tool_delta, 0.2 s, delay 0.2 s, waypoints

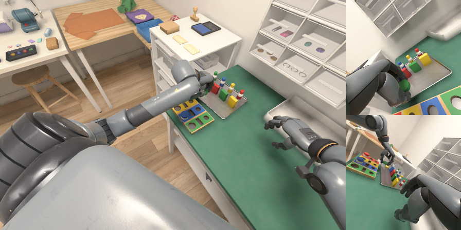R 355 475 233, -5 95 31, -13 -32 94, 44, tips 17 17 124, 26 77 125, 6 77 125, -15 77 121. L 149 519 484, 13 99 10, -74 16 -65, 28, tips 17 -23 124, 25 -69 125, 6 -68 124, -14 -42 57. Base. Camera 610, 0 83 56, 100 0 0

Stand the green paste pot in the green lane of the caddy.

R500500501500500501500t500500500i500498500m500500500r500498500 L518525490500500500486t502486497i499508498m500505498r500500500 B500500501
